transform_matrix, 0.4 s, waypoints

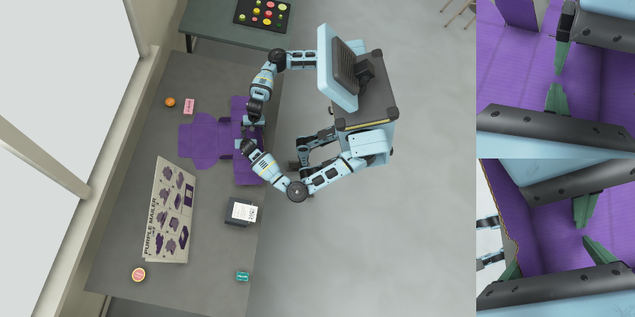R 502 -2 35, -5 18 -98, 100 2 -4, 101. L 555 38 18, 3 -60 -80, -100 -2 -3, 0. Base. Camera 738 754 1464, -10 -38 -92, -100 3 9
right matrix: -0.015 0.999 -0.047 0.502 0.984 0.024 0.176 -0.002 0.177 -0.043 -0.983 0.035; gripper: 0.101
left matrix: 0.000 -1.000 0.032 0.555 -0.802 -0.019 -0.597 0.038 0.598 -0.026 -0.801 0.018; gripper: 0.000
base: 0.000 0.000 0.000

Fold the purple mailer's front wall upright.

right matrix: -0.017 0.999 -0.040 0.509 0.984 0.024 0.178 -0.002 0.179 -0.036 -0.983 0.005; gripper: 0.099
left matrix: 0.007 -1.000 0.003 0.562 -0.875 -0.008 -0.484 0.054 0.484 0.001 -0.875 0.028; gripper: 0.040
base: 0.000 0.000 -0.001
